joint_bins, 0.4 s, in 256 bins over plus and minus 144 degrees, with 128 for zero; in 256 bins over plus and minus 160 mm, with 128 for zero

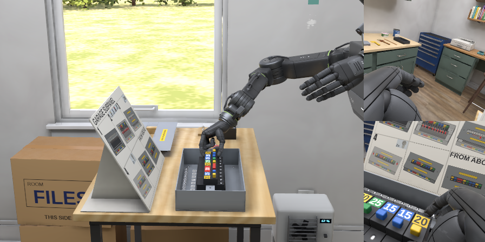R joints 78 31 -97 97 41 -42 98, 573 9 70, 2 52 -85, 100 0 2, 21, tips 16 17 104, 14 64 105, 5 38 53, -8 36 47, -18 35 42. L joints 87 128 -56 140 85 -51 97, 348 417 379, 70 -42 -58, -55 -83 -6, 81, tips 13 10 103, 18 -89 104, 3 -89 105, -11 -90 102, -24 -88 86. Torso joints 696. Base. Camera 585 1540 619, 5 -96 -27, -100 -5 -1

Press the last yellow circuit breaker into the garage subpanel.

130 129 128 130 130 127 127 81 129 116 130 128 139 130 128 128 128 128 128 128 128 128 128 128 128 128 128 128 128 128 255 128 128 128 128 128 128 128 128 128 128 128 128 128 128 128 128 128 128 128
